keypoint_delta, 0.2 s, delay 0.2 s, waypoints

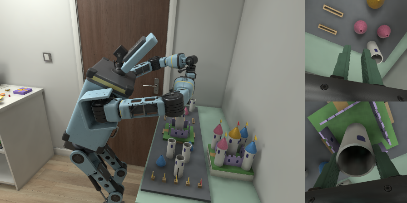R 211 537 1073, 0 100 0, 41 0 91, 53. L 296 458 1354, 0 100 0, -3 0 100, 19. Base. Camera 1570, 2 40 92, 100 -5 0

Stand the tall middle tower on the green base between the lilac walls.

R500504500502500504498500496 L499500501501501499500501499 B499500500
